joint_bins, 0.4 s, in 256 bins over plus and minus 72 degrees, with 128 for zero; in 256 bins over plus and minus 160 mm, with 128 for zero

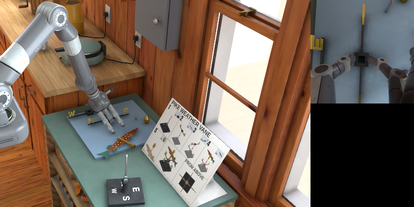R joints -25 50 -2 112 56 -11 61, 628 189 786, 44 1 -90, 1 -100 -1, 27, tips 0 -28 175, 30 111 167, 0 22 177, -30 112 167. Torso joints 787. Base. Camera -104 -1378 1979, 46 71 -54, 86 -51 7

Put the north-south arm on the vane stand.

124 124 124 130 130 132 126 20 128 128 128 128 120 133 128 128 128 128 123 131 128 128 128 128
